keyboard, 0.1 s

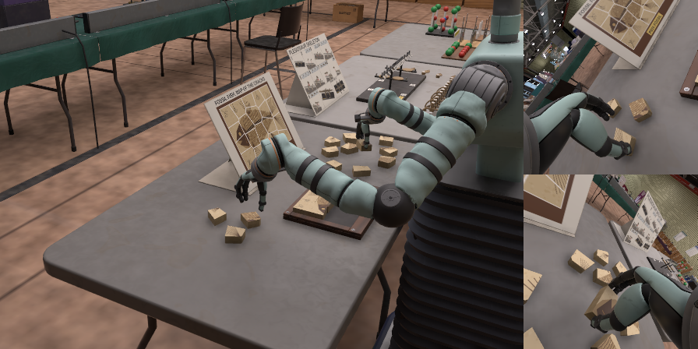R 357 694 1698, 1 100 1, -16 -1 99, 48, tips 13 9 105, 18 70 105, 3 70 106. L -10 668 1215, 0 100 1, 68 1 -74, 51, tips 13 -7 105, 18 -71 106, 3 -70 105. Base. Camera 771, 1 44 90, 100 -2 0

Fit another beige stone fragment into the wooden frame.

R> a7 s19 q6 x15
